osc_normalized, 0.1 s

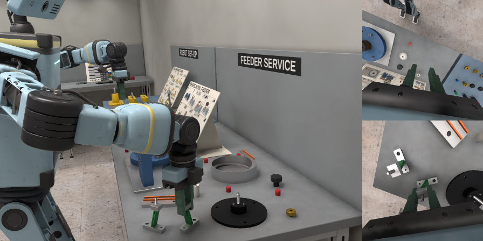R 401 -431 66, -1 0 -100, 79 62 -1, 23. L 325 358 241, 0 0 -100, -16 99 0, 31. Base. Camera 219 -1196 494, 23 94 -24, 97 -25 -6

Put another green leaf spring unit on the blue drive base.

[0.012, 0.031, 0.048, 0.000, 0.002, 0.028, 1.00, 0.000, 0.000, 0.000, 0.000, 0.000, 0.000, 0.43, 0.000, 0.000, 0.000]
